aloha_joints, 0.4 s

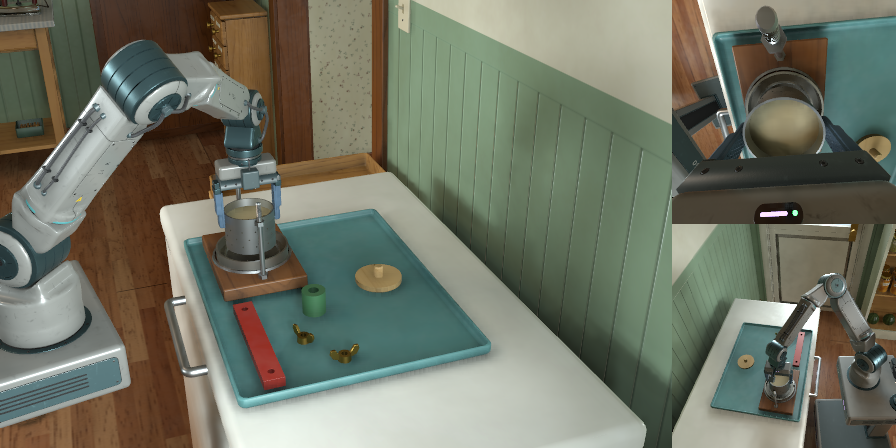R joints -131 -39 -104 116 -44 62 -32, 482 59 121, -1 0 -100, 99 -17 -1, 100. Torso joints 541. Camera -45 -1282 826, 42 79 -45, 88 -48 -2
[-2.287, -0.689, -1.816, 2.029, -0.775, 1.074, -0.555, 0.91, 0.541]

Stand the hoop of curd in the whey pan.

[-2.293, -0.694, -1.824, 2.033, -0.784, 1.066, -0.550, 0.81, 0.541]
